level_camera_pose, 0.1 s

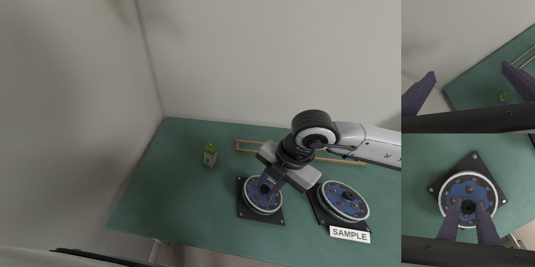R 210 431 186, 0 100 0, 60 0 -80, 26. L -99 -84 457, 40 76 52, 79 0 -61, 128. Base. Camera 518, 0 70 72, 100 0 0
R553608296500600500560500420026 L475479364540576552579500439128 B500500500

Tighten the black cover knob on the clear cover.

R553607296500600500516500401016
